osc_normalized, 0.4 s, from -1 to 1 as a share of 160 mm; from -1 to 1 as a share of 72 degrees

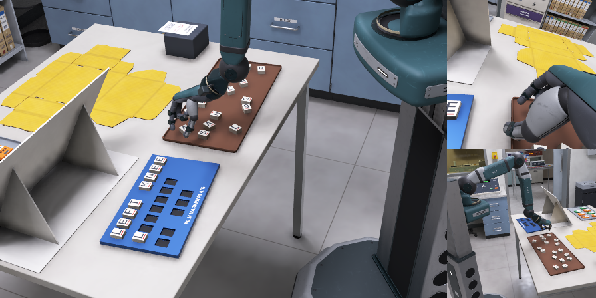R 548 -215 48, 35 23 -91, 55 -83 0, 21, tips 15 21 124, 15 72 125, 7 43 74. Base. Camera 689 1049 937, -16 -78 -61, -97 23 -5

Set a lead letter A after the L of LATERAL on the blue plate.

[-0.110, -0.226, -0.048, -0.006, 0.005, -0.049, 0.55, 0.000, 0.000, 0.000, 0.000, 0.000, 0.000, 0.000, 0.000, 0.000, 0.000, 0.000, 0.000]
